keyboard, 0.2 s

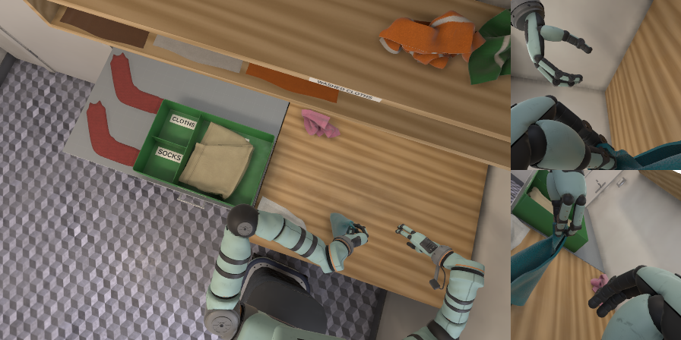R 499 1021 -17, -10 98 16, -63 -19 76, 44, tips 13 11 105, 17 68 105, 3 68 105. L 337 1038 13, 12 85 52, -98 19 -7, 0, tips 13 -34 106, 18 -42 105, 4 -43 106. Base. Camera 2073, 0 98 21, 100 0 0

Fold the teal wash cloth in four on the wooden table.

R> a2 f11 s10 i1 e4 j1 L> a6 r15 w2 k5 q3 l3
